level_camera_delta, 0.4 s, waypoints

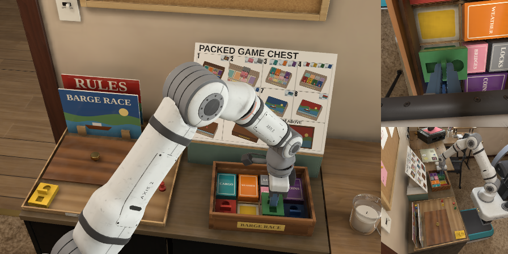R 229 936 804, 0 100 0, 9 0 100, 7. Base. Camera 1007, 0 64 77, 100 0 0

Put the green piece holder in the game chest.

R499513492500500500493 B500500500
